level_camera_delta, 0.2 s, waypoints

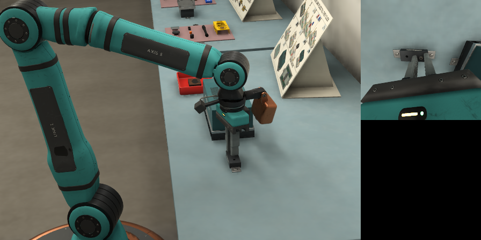R 99 754 1371, -1 100 0, -34 0 94, 17. Base. Camera 782, -2 43 90, 100 5 0

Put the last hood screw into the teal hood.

R500500500500500500484
